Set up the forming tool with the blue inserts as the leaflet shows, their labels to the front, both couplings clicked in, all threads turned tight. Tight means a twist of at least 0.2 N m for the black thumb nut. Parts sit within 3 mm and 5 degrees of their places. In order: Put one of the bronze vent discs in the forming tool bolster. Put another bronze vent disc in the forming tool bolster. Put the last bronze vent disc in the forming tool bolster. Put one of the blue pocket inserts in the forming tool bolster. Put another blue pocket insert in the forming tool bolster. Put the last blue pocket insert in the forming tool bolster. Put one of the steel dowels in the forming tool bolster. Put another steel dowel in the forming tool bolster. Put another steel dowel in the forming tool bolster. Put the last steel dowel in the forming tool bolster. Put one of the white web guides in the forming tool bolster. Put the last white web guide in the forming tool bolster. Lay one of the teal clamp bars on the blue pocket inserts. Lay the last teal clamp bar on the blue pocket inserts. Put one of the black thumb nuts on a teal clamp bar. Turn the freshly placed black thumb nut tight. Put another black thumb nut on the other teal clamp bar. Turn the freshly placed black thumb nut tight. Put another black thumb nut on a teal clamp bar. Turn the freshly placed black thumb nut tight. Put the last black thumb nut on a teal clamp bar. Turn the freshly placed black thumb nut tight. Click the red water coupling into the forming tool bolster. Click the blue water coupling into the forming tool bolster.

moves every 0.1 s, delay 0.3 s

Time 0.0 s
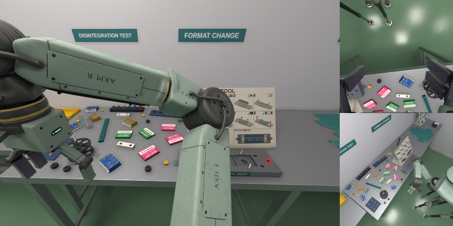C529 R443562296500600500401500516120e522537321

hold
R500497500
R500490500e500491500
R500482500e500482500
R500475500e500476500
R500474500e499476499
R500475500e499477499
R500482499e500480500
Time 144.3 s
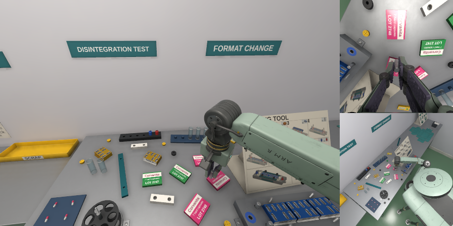C529 R541602327508599510426499568009e589556253

R570501493500516499500
R571500496500516499500e498503481
R570500498500516499500e494487486
R571500499500515499500e494483492
R571500499500514499500e497490499
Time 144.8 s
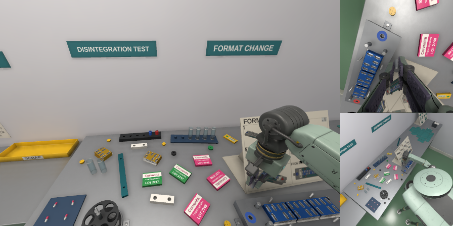C529 R575602320510599506448500586009e590562232

R570500500501513499500
R570500500501513499500
R570500500500513499500
R567501499500511499500
R563501500500510498500
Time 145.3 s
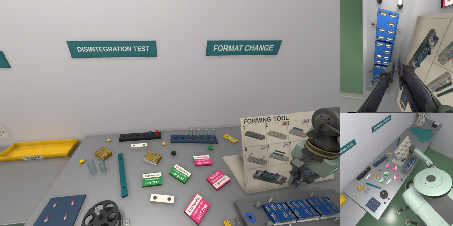C529 R610602319510599503472500596009e589558229

R550501500500507498500
R537500500500505498500
R520500501
hold
R501501501
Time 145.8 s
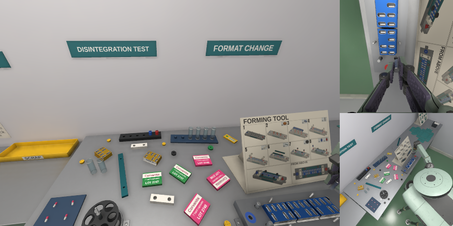C529 R640602319511599501488500599009e590560240

hold
R500503500
R500514500
R500526500
R501529500
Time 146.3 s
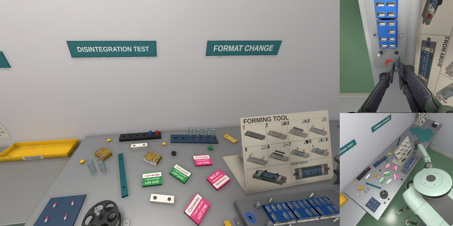C529 R643603319513599501489500599009e590560242

R501525500
R500517500
R500511500
R500508500
R500506500
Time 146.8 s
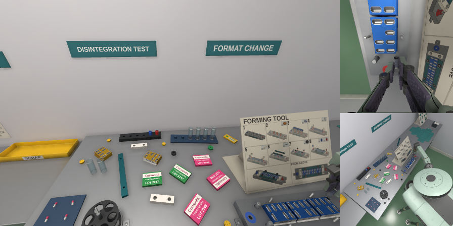C529 R643614319512599501489500599009e592565241

R500504500
hold
hold
R500505500
R500510500
R500515500
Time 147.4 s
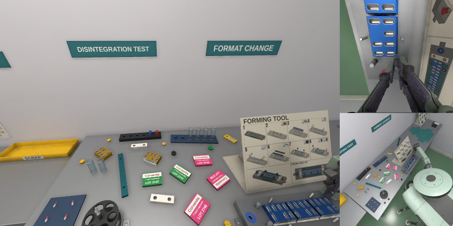C529 R643617319512599501489500599009e592567240

R501520501500500501500
R501519501
R501522501
R501522501
R501519500
